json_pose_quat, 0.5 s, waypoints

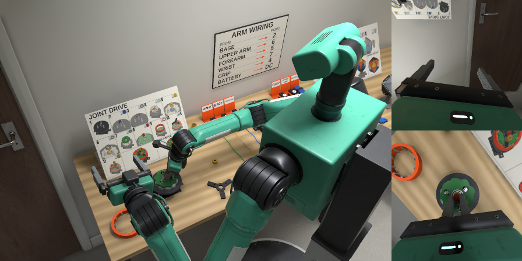R 512 201 894, 25 24 -94, 68 -73 0, 15. L 401 469 1265, 97 -23 -7, 24 95 19, 110. Base. Camera -191 769 1996, 50 -52 -69, -72 -70 1
{"right": {"position": [0.512, 0.201, 0.894], "rotation": [0.066, -0.916, -0.361, -0.164], "gripper": 0.015}, "left": {"position": [0.401, 0.469, 1.265], "rotation": [0.681, 0.153, 0.716, -0.015], "gripper": 0.110}, "base": [0.000, 0.000, 0.000]}

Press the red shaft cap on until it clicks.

{"right": {"position": [0.512, 0.201, 0.888], "rotation": [0.063, -0.916, -0.362, -0.160], "gripper": 0.000}, "left": {"position": [0.402, 0.469, 1.264], "rotation": [0.681, 0.154, 0.716, -0.015]}}
